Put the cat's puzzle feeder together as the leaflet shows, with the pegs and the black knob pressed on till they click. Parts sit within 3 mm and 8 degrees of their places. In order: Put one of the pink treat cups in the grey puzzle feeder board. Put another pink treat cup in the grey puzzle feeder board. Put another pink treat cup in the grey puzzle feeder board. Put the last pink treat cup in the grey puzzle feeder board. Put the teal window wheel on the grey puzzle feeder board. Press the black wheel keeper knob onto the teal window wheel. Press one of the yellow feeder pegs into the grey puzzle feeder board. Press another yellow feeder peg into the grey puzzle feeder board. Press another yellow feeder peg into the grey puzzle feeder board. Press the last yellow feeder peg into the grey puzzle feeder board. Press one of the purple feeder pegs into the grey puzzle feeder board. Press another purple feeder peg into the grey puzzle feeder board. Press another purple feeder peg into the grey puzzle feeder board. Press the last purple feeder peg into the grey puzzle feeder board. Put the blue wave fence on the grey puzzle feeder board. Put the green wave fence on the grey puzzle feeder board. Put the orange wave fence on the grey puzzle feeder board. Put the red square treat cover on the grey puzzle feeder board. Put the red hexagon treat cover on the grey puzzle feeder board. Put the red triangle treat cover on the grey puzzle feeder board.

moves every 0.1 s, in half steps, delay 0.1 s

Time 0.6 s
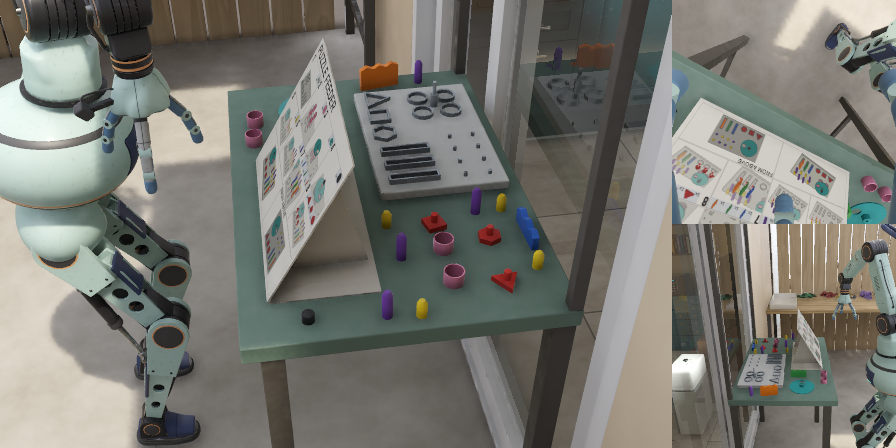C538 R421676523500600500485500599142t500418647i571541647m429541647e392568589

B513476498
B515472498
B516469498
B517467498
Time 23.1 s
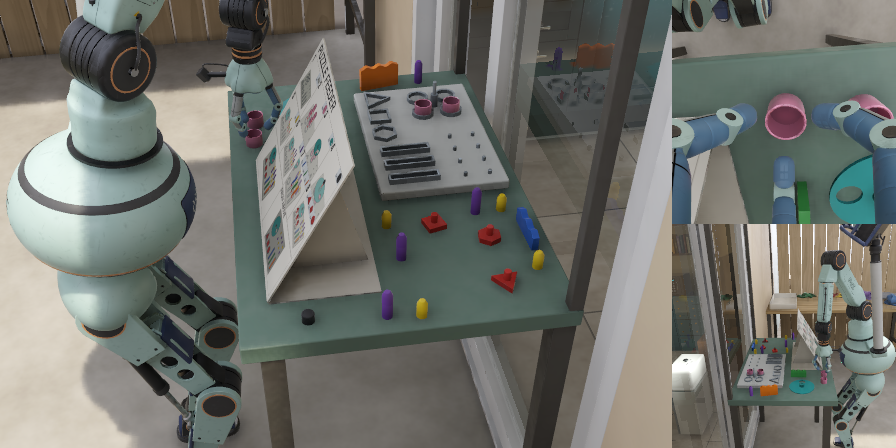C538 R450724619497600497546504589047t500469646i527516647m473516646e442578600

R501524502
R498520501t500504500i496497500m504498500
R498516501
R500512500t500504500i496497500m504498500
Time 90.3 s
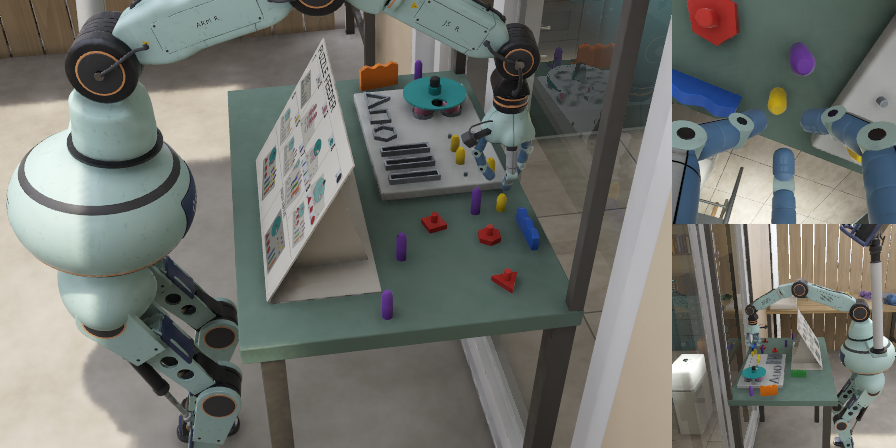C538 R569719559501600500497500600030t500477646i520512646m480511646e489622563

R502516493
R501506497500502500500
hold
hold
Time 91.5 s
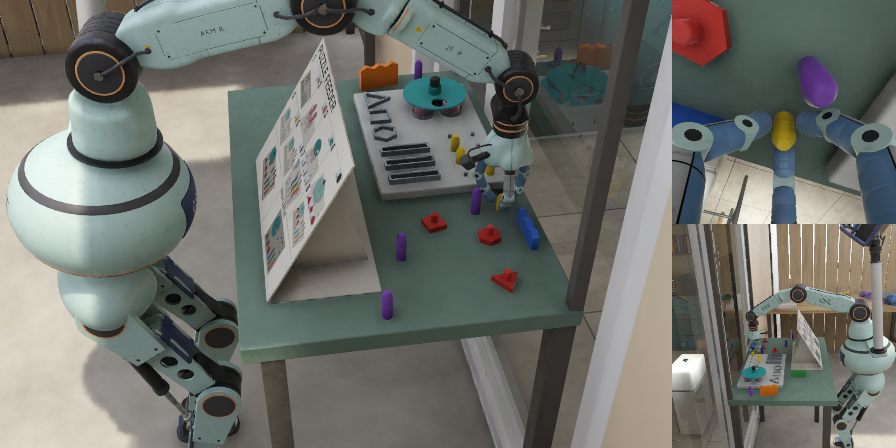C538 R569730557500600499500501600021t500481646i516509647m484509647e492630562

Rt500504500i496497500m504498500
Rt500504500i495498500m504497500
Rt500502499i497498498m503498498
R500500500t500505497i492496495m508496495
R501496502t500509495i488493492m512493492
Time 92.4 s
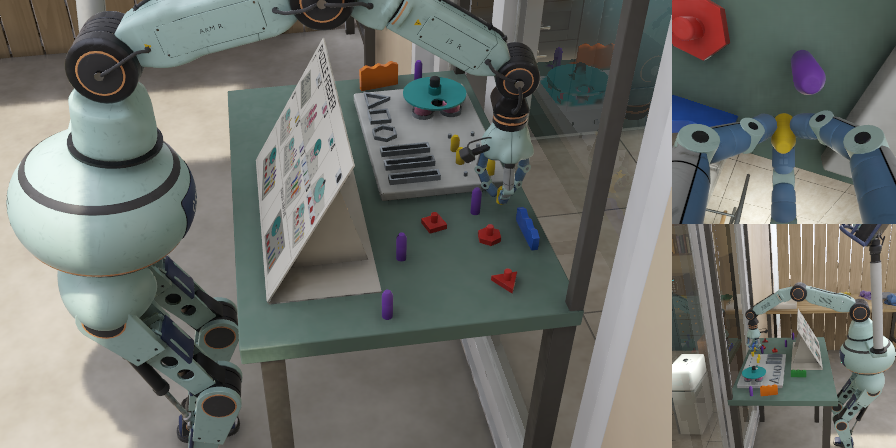C538 R569725559500600499502501600013t500485646i512507646m487507646e491627562

R492434583500534500500i489494494
R489452592500536500500
R488482599500536500500
R487506604500536500500
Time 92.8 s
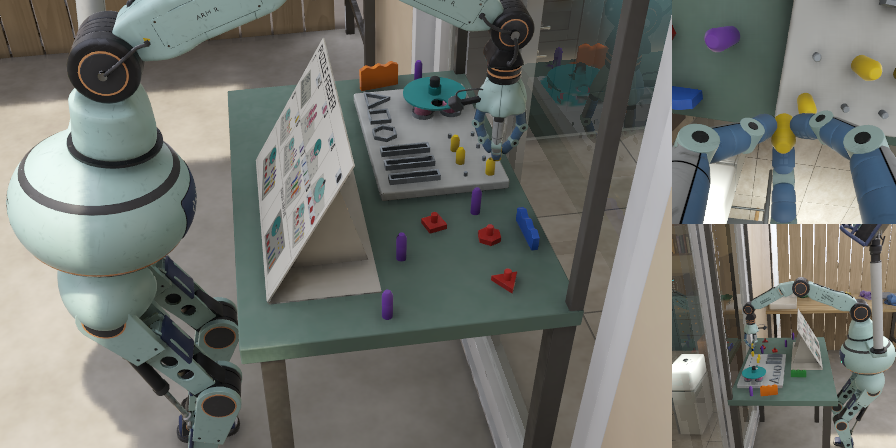C538 R568712576500600499527501596013t500485646i512507646m487507646e487618571

R486520606501536502500
R486522606500536500500
R486520596500532500500
R489518580502526499500
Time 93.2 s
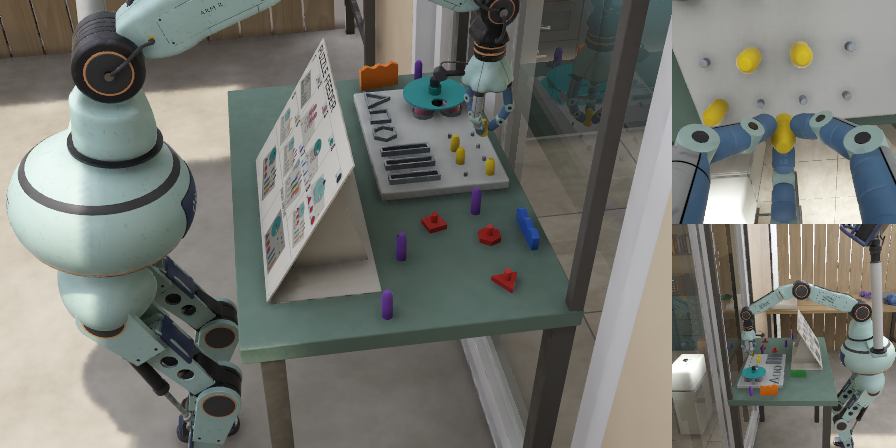C538 R565715599500600498552502585013t500485646i512507646m487507646e486620583

R493522553502518499500
R497526528502510499500
R499516511
R499506503
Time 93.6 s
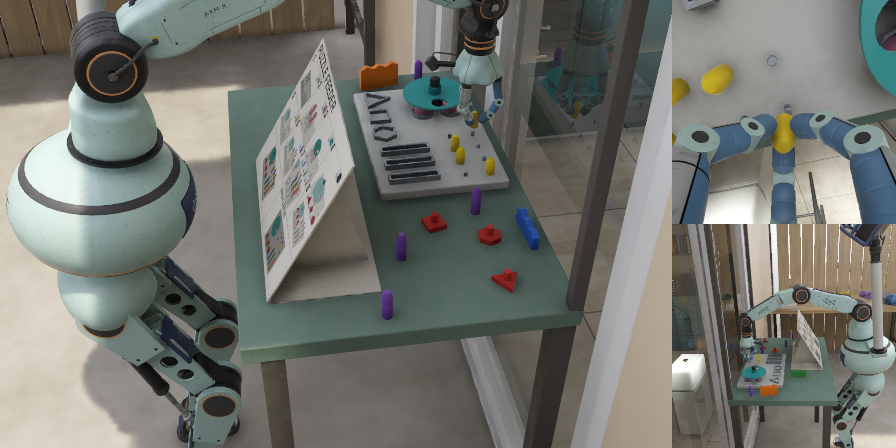C538 R564720612500600498564501577013t500485646i512507646m487507646e486625589

hold
hold
R500506500t500511494i486492491m514493492
R500512500499500503500t500519489i476486483m524487484
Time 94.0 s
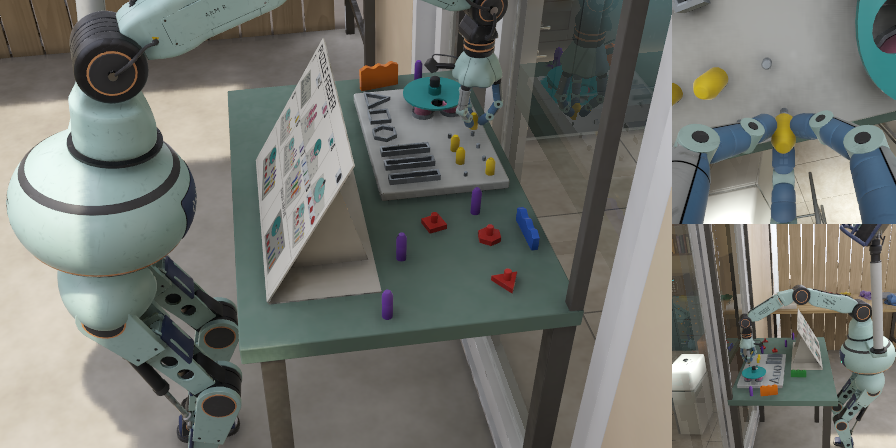C538 R563720612500600499564501577013t500485646i512507646m487507646e486625589

R500516500t500525484i470483475m530483476
R500516500m530483476
R500518500
R500518500i470482476
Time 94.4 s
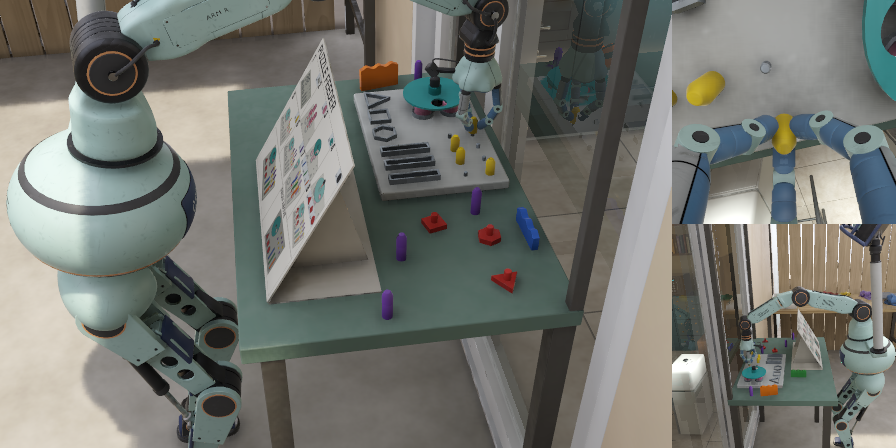C538 R563723612499600498564502577011t500487645i512507645m488507645e487628590

R498520501
R500524500
hold
hold
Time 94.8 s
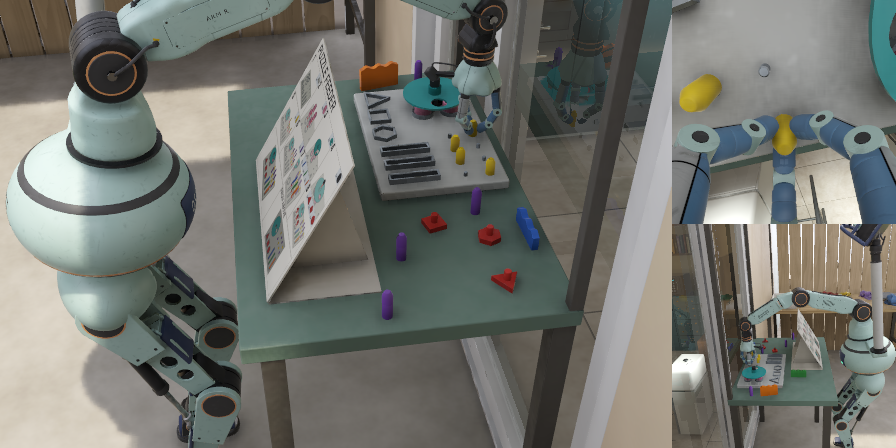C538 R563726612500600498564502577011t500487645i512507645m488507645e488630590

R498506501
R498498501
R500496500
hold
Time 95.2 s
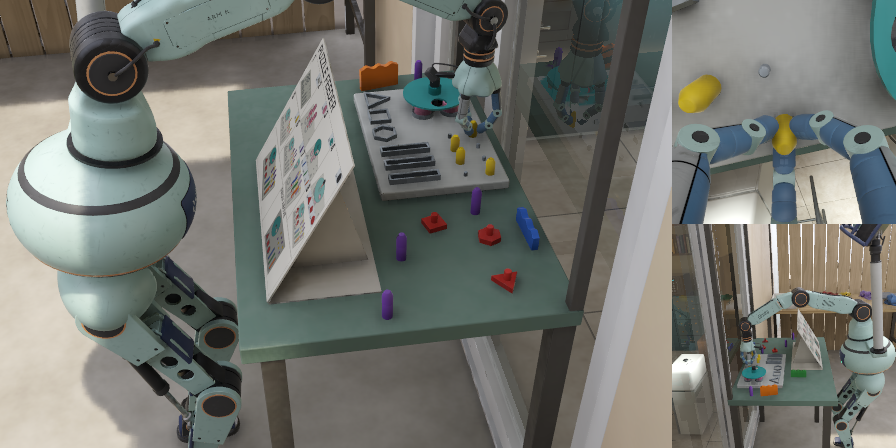C538 R563725612499600498564502577011t500487645i512507645m488507645e488629590

hold
Rt500512494i483490490m517490490
Rt500499500i499500500m501500500
Rt500498500i502501500m498501500
Rt500497499i503502499m497502499
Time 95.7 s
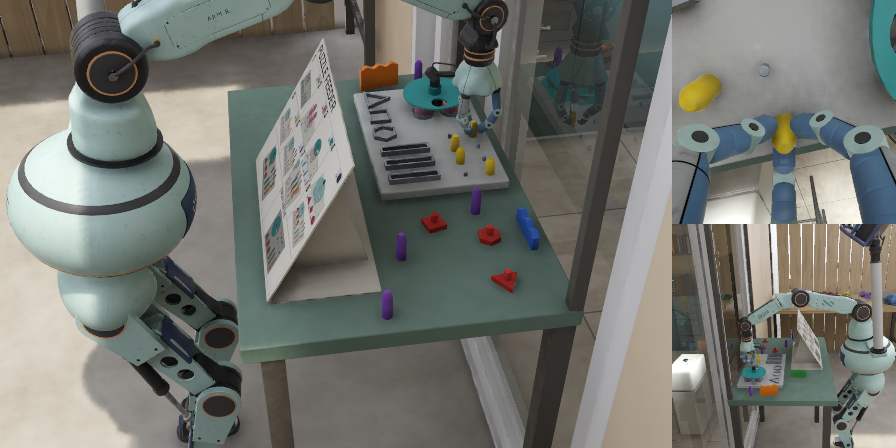C538 R563725612499600498564502577013t500485645i513507646m488507646e488629590

Ri502501499m498501499
hold
Rt500499501i502501501m498501501
Rt500498502i502502501m497502501
Rt500497502i502502501
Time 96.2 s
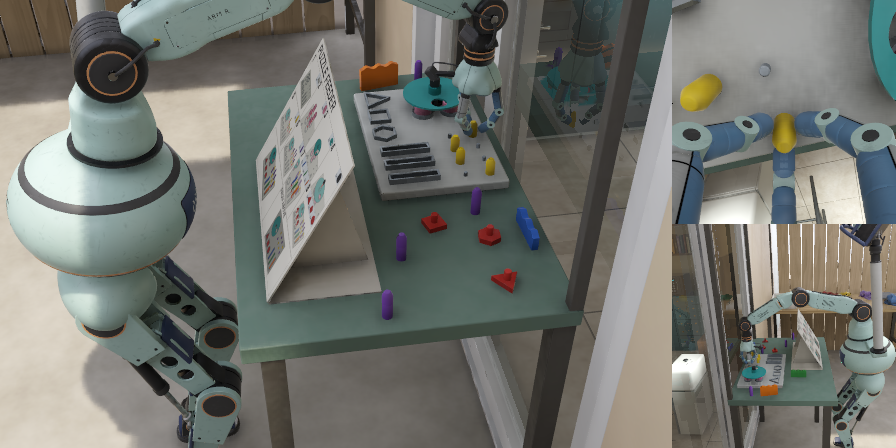C538 R563725612499600498564502577021t500482645i516509646m484509646e487629590

hold
Rt500498500i501501500
hold
Ri501500500
R500490500
R500470500
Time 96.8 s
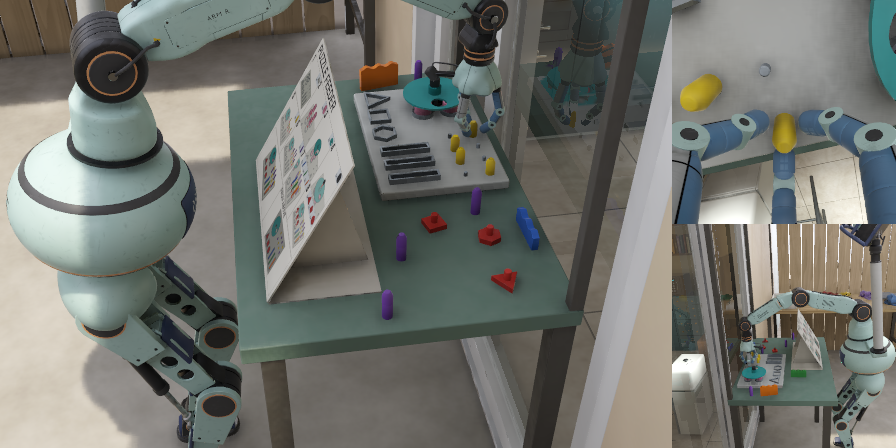C538 R563725612499600498564502577026t500479646i518511646m482511646e488629590

R496456512t500498500i502501500m498501500
R488454534501500497500
R480454558
R473458575502500499500
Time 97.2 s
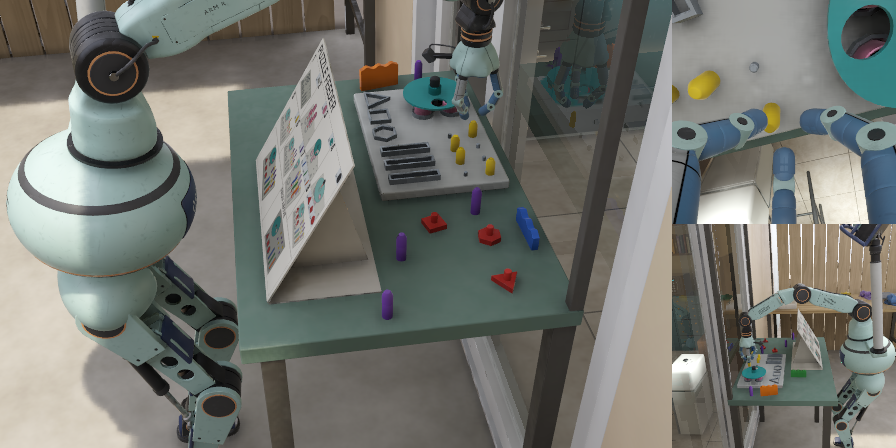C538 R562715617501600499564501577030t500477646i520511646m481511646e485623591

R468462587504502499500
R466462592503502497500
R464468593503500497500
R463480595503500497500
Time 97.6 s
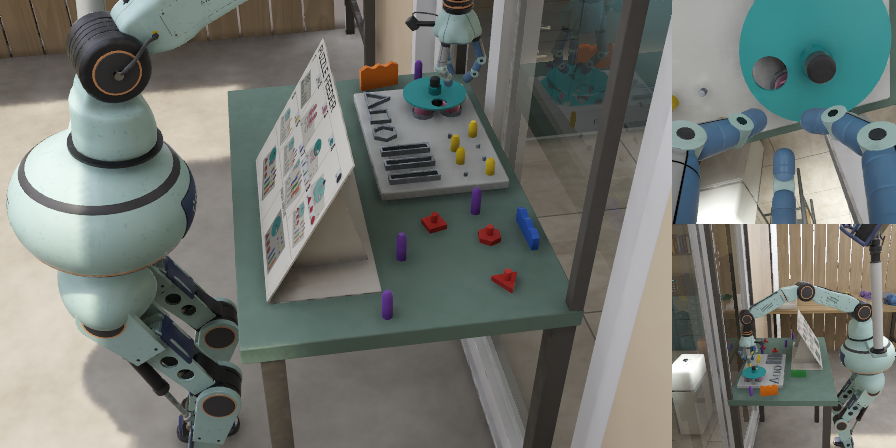C538 R555707637503600500565498576030t500477646i520511646m480512646e480618599

R465496595503500497500
R467512594
R467524594504498499500
R467530594503498497500
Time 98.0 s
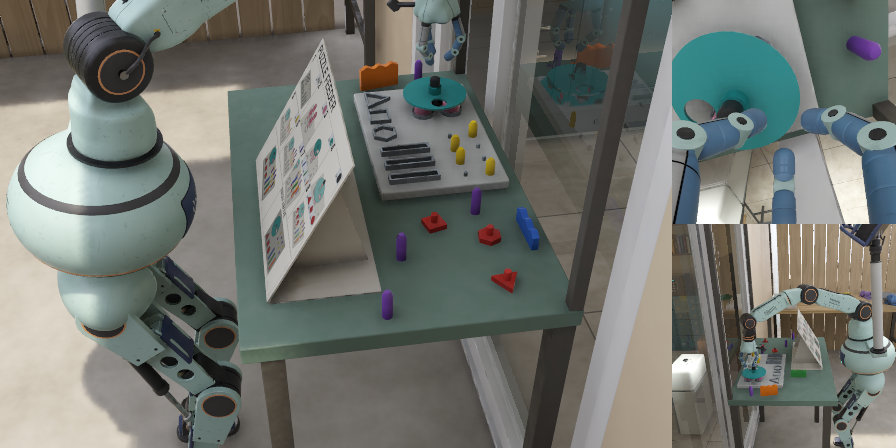C538 R547707658505600502565496576030t500477646i520511646m480512646e476620609

R470528586503500497500
R475526574503500497500
R483526555
R490528533
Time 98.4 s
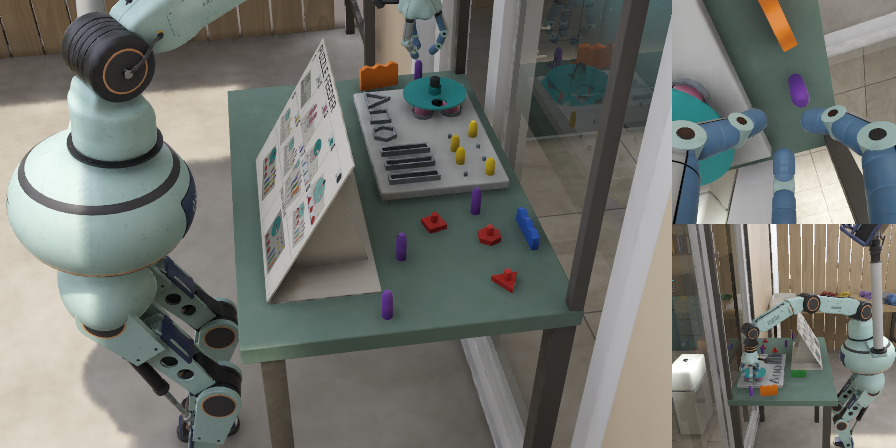C538 R542713675507600504564493576030t500477646i520511646m480512646e473629619

R496522514502500499500
R499508504
hold
hold
R503516501
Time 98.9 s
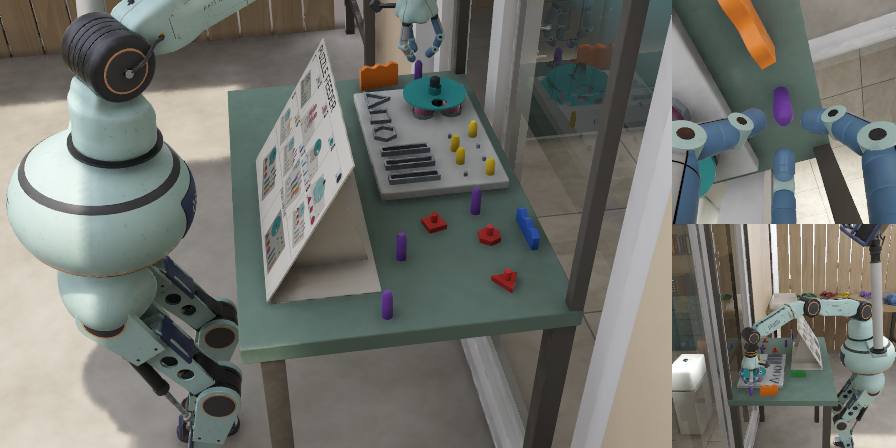C538 R541716679507600504564492576030t500477646i520511646m480512646e472634621

R503532501
R502538499
R502532499t500504500i496498500m504498500
R500528500
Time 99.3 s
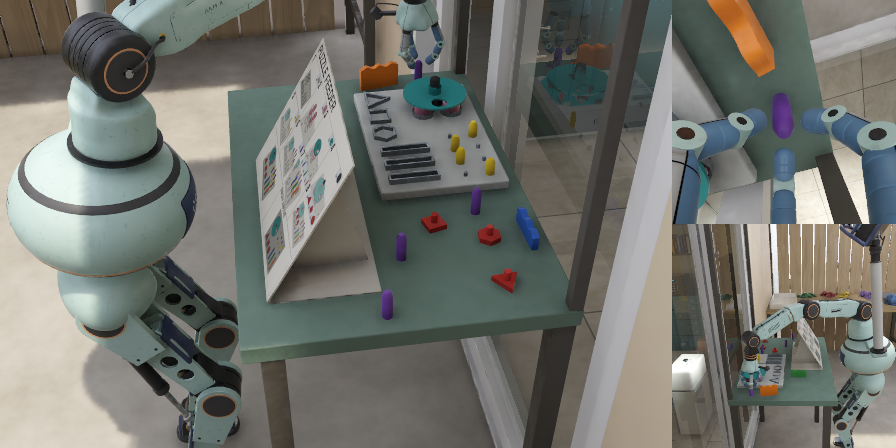C538 R541722679507600504564492576030t500477646i520511646m480512646e473638622

R500520500t500504500i496498500m504498500
R500510500t500504500i496498500m504498500
R500504500t500504500i496498500m504498500
Rt500504500i496498500m504498500
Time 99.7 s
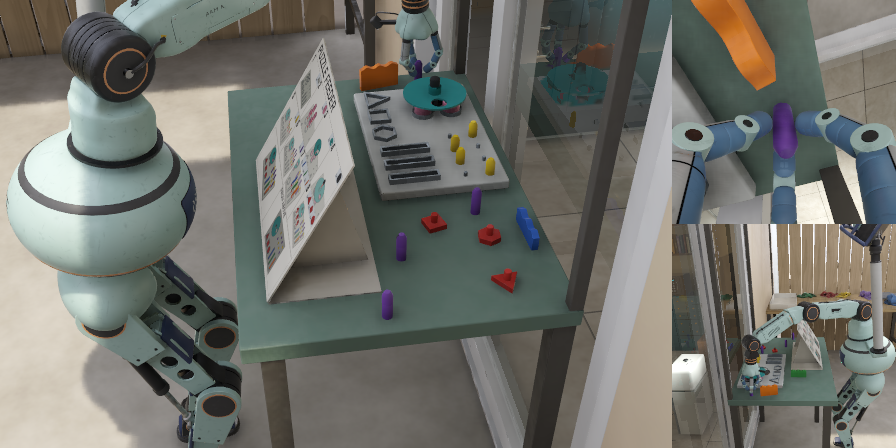C538 R541726679507600504564492576020t500482646i516509646m485509646e473641622

Rt500504500i496498500m504497500
Rt500501499i498499499m502499499
Rt500504497i494496496m506496496
R500498500t500508495i489493493m511494493
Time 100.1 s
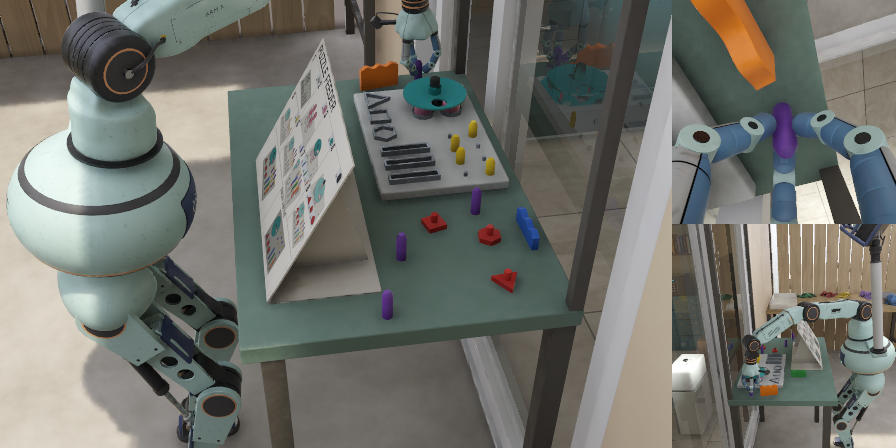C538 R541726679507600504564492576015t500484647i513508647m487508647e473641622

R501480496t500509496i488493493m512493493
R503460484500504500500m511494494
R506442462500508500500i489494494
R509432440500512500500
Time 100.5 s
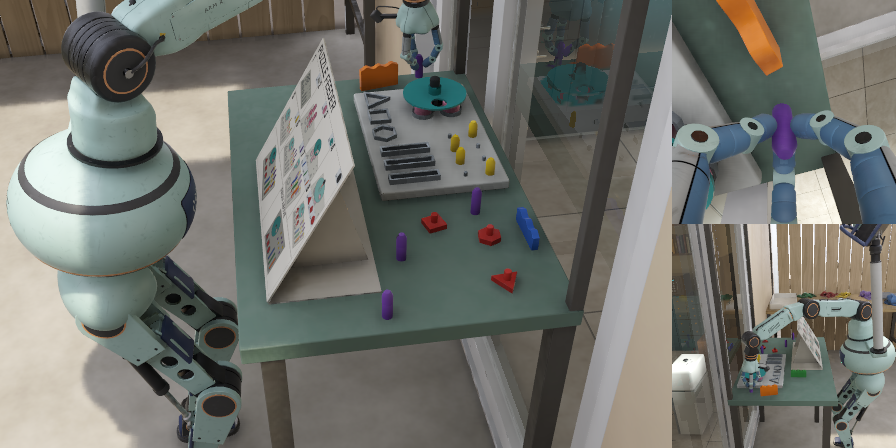C538 R542721676507600504566492575013t500485646i513507646m488507646e473636621

R511428428501516502500
R514432423501516502500
R515438419498516501500
R514446413498516501500
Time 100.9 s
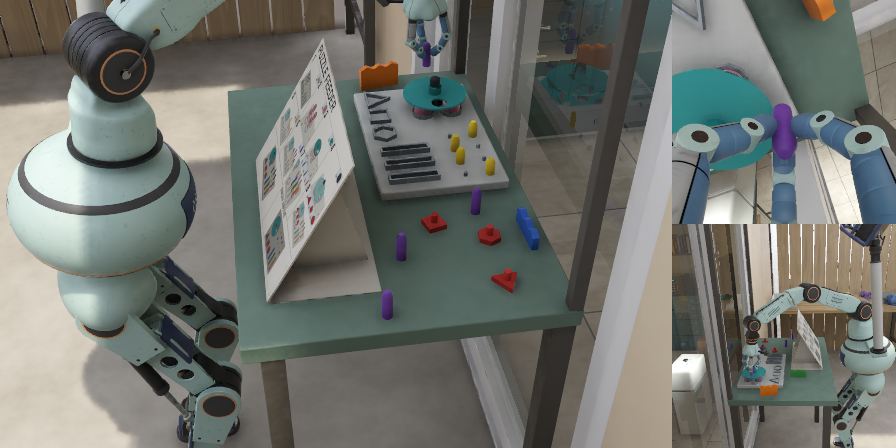C538 R544705660508600504574491567013t500485646i513507646m488507646e473617612

R516464406499516503500
R519486401499516503500
R519510401498518501500
R516530404498518501500
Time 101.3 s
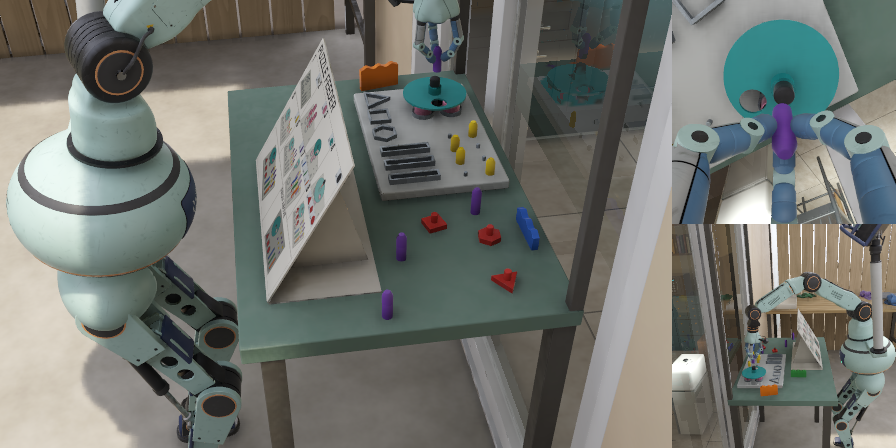C538 R548699639508600503582492557013t500485646i513507646m488507646e472605600

R513542409500516500500
R514548411500514500500
R511546422498514501500
R508544438498512501500
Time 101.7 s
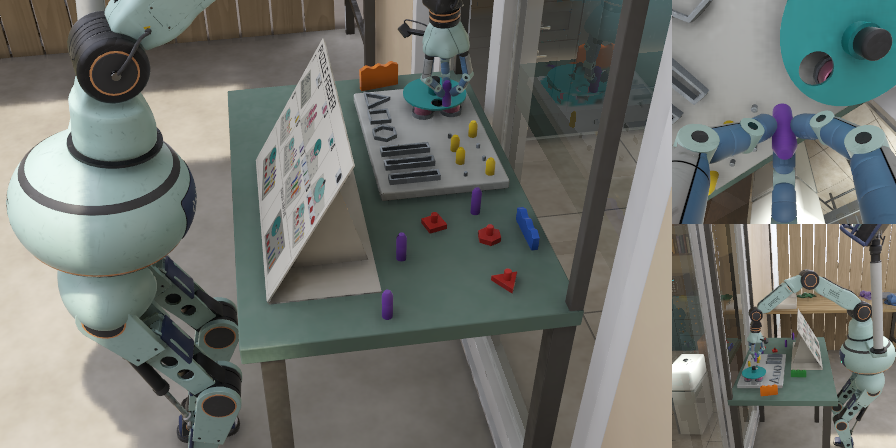C538 R550709618508600502588492547013t500485646i513507646m488507646e475604591

R505538460
R504530480499504498500
R502516493
hold
